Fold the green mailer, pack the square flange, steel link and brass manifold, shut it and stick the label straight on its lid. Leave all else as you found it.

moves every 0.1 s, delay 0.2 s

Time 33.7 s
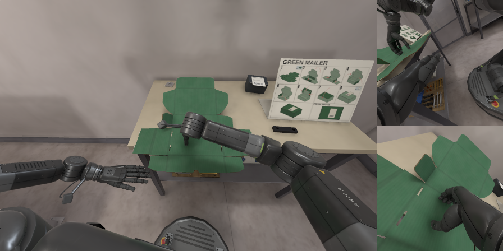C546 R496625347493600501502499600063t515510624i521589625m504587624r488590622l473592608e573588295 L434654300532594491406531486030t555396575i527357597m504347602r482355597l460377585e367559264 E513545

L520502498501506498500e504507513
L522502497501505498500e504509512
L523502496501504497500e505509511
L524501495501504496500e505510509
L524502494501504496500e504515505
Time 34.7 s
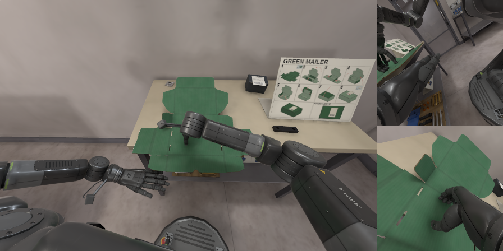C547 R495625347493600501502499600063t515510624i521589625m504587624r488590622l473592608e573588295 L455656296538592490408539503030t555396575i527357597m504347602r482355597l460377585e370569272 E513545

L517498497502498495500e501516489
L515498497501497495500e501516488
L512499497501496496500e500514485
L508499498501495497500e500512484
L506499499501494497500e499511481
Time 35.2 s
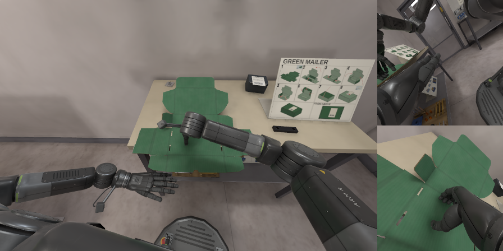C546 R495625347493600501502499600063t515510624i521589625m504587624r488590622l473592608e573588295 L466655293548588494412548501030t555396575i527357597m504347602r482355597l460377585e370579266 E513545

L503499500501494498500e499509481
L501499500501495499500e499507481
L499499501502495499500
L497499501502494500500e499503482
L496499501501494500500
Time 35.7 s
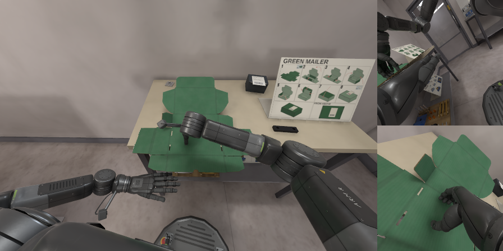C547 R495625347493600501502499600063t515510624i521589625m504587624r488590622l473592608e573587295 L468655292552586500415552494030t555396575i527357597m504347602r482355597l460377585e370584257 E513545

L495500501500495501500e499502483
L495500502501496501500e500502485
L495500501501496501500e500501487
L496500501501496501500e499498491
L496500501500497501500e500499492
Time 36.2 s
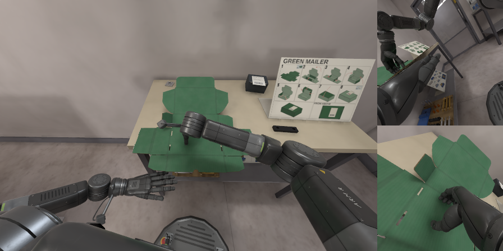C547 R495625347493600501502499600063t515510624i521589625m504587624r488590622l473592608e573587295 L465655293551586507415552487030t555396575i527357597m504347602r482355597l460377585e370585249 E513545

L497500501
L498500501500499501500
hold
hold
hold
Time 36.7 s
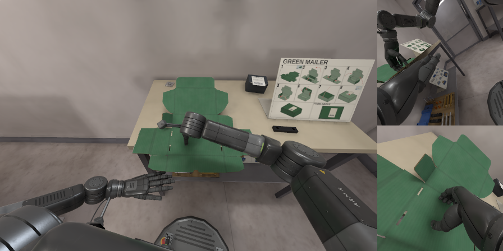C546 R495625347493600501502499600063t515510624i521589625m504587624r488590622l473592608e573588295 L463655294550586510415551483030t555396575i527357597m504347602r482355597l460377585e370585246 E513545

L516488499
L529476499
L526469500500501500500
L514469501500502500500
L509469504500502500500l500502502
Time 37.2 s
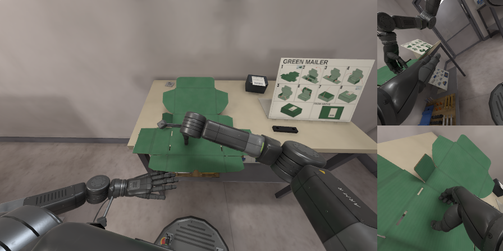C546 R496625347493600501502499600063t515510624i521589625m504587624r488590622l473592608e573588295 L469651293549586510415550483030t555396575i527357597m504347602r482355597l460377585e369583250 E513545

L509470509500502501500
L508472516500501501500
L507476521500500501500l500499498
L506481526500498502500l500498497
L506485528l499497496
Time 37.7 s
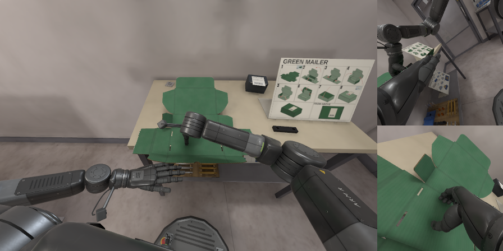C546 R496625347493600501502499600063t514509624i521589625m504586624r488590622l473592608e573588295 L474636296549587508414549485030t555396575i527357597m504347602r482355597l461380589e368573260 E513545

L504491521l497495493
L502496511500499500500l496495493
L501499506l495495494
L502499505l495495494
L502499505l495496495
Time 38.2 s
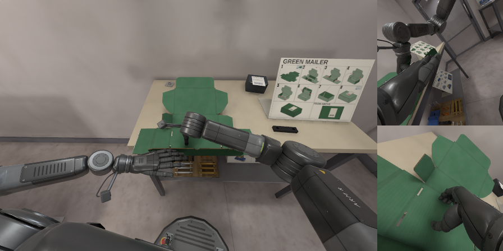C546 R496625347493600501502499600063t514509624i521589625m504586624r488590622l473592608e573588295 L475630305547588509414548484030t555396575i527357597m504347602r482355597l463379586e368571266 E513545

L502499505l495499497
L501500505l495499498
L501501502l495499498
L499504491500500500500
L498509479500501499500
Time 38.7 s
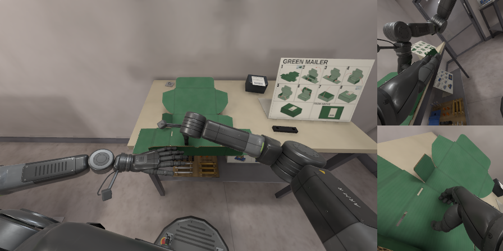C546 R496625347493600501502499600063t514509624i521589625m504586624r488590622l473592608e573588295 L475630306547588509414548484030t555396575i527357597m504347602r482355597l461375582e369572266 E513545

L497516473499502499500l497500500e496498489
L497519475499502499500e498506487
L498513485l499502502e499507489
Ll500503504
Ll502502503
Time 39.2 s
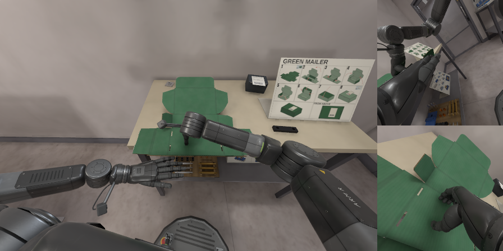C546 R495625347493600501502499600063t514509624i521589625m504586624r488590622l473592608e573587295 L474635296549587508414549486030t555396575i527357597m504347602r482355597l457374581e367571262 E513545

Ll503501502
L501500500
hold
hold
hold
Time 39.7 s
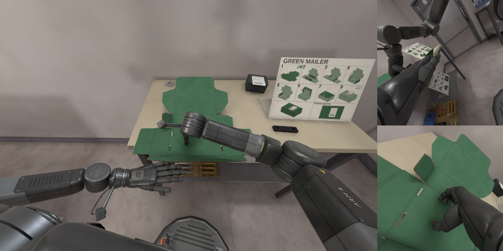C547 R495625347493600501502499600063t514509624i521589625m504586624r488590622l473592608e573587295 L473636295549587508414549486030t555396575i527357597m504347602r482355597l460377585e367572261 E513545

L495499502499499501500
L490498504497498503500
L487498504497497504500l500499499e497475507
L489497504497498503500e499479508
L490497503497499502500e498490497
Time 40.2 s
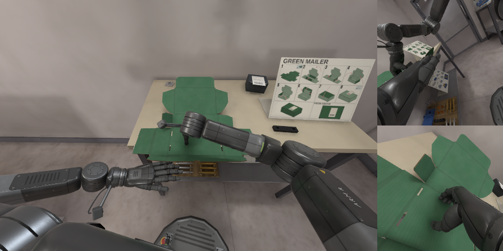C547 R495625347493600501502499600063t514509624i521589625m504586624r488590622l473592608e573587295 L470636296546588506413547483030t555396575i527357597m504347602r482355597l460377586e367569261 E513545

L487497505496498503500e496503479
L475497507494496507500l499500499e496511461
L464496510492494510500e497512453
L459496511490492511500e500512457
L462494512491493511500e502510470
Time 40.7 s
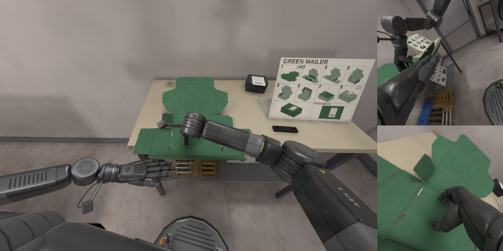C546 R495625347493600501502499600063t514509624i521589625m504586624r488590622l473592608e573588295 L461635297539592501411538476030t555396575i527357597m504347602r482355597l461377586e365565255 E513545

L470490517494497510500l499500499e502510486
L480486523497501509500e501508504
L491483529501505509500l499501500e501507522
L500481532503508508500l500500501e500498535
L507481534505510507500e501487545
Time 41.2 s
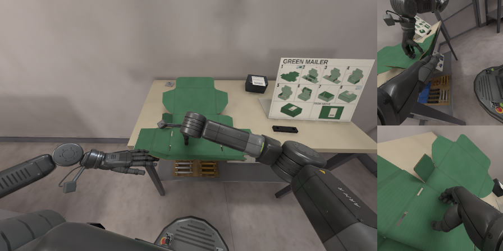C546 R496625347493600501502499600063t514510624i521589625m504586624r488590622l473592608e573588295 L444631305523597493407520468030t555396575i527357597m504347602r483356598l460377584e366571243 E513545

L511483534506511507500
L515485533506513506500
L520489530505514505500m499498498
L526496525503515503500e525448561
L527502517501514501500m499498497e526466550
